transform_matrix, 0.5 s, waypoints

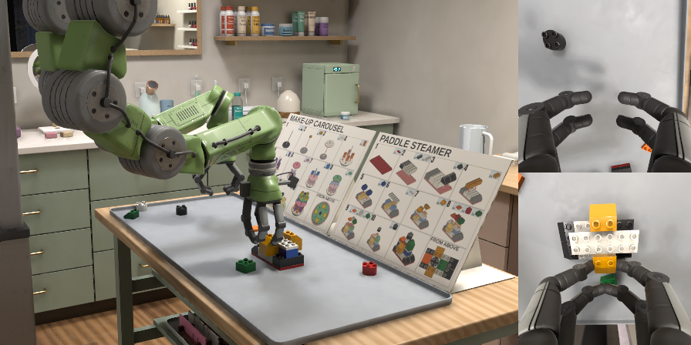R 442 -62 888, 1 0 -100, 1 -100 0, 24, tips 18 -19 145, 18 21 146, -18 5 140, -18 -4 140. L 508 300 900, 0 -1 -100, 96 -28 0, 33, tips 18 24 131, 18 -24 131, -18 -24 131, -18 25 130. Base. Camera -249 -1289 1348, 48 85 -21, 87 -49 0
right matrix: 1.000 0.013 0.007 0.442 0.013 -1.000 0.003 -0.062 0.007 -0.003 -1.000 0.888; gripper: 0.024; thumb: 0.018 -0.019 0.145; index: 0.018 0.021 0.146; middle: -0.018 0.005 0.140; ring: -0.018 -0.004 0.140
left matrix: 0.277 0.961 -0.001 0.508 0.961 -0.277 -0.006 0.300 -0.006 0.001 -1.000 0.900; gripper: 0.033; thumb: 0.018 0.024 0.131; index: 0.018 -0.024 0.131; middle: -0.018 -0.024 0.131; ring: -0.018 0.025 0.130
base: 0.000 0.000 0.000

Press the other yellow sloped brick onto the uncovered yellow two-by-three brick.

right matrix: 1.000 0.011 0.000 0.442 0.011 -1.000 0.003 -0.062 0.000 -0.003 -1.000 0.887; gripper: 0.028; thumb: 0.018 -0.022 0.146; index: 0.018 0.023 0.146; middle: -0.018 0.006 0.141; ring: -0.018 -0.006 0.141
left matrix: 0.378 0.926 -0.002 0.524 0.926 -0.378 -0.006 0.250 -0.007 0.001 -1.000 0.895; gripper: 0.032; index: 0.018 -0.024 0.130; ring: -0.018 0.024 0.130
